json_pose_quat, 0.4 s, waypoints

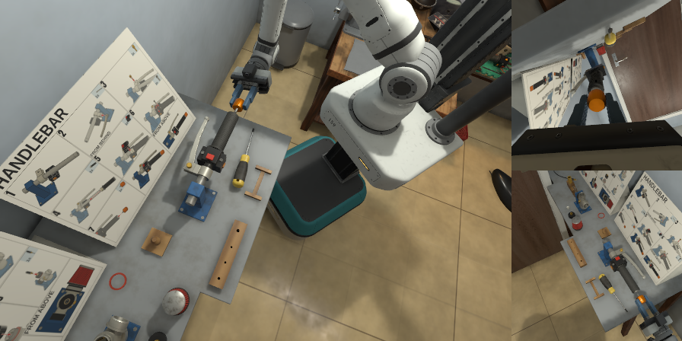R 406 -206 95, 79 61 2, -58 75 31, 30. Camera 685 174 745, -30 -26 -92, -85 52 13
{"arm": {"position": [0.406, -0.206, 0.095], "rotation": [0.631, -0.118, 0.690, 0.333], "gripper": 0.030}}

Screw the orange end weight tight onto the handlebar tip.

{"arm": {"position": [0.412, -0.201, 0.095], "gripper": 0.000}}
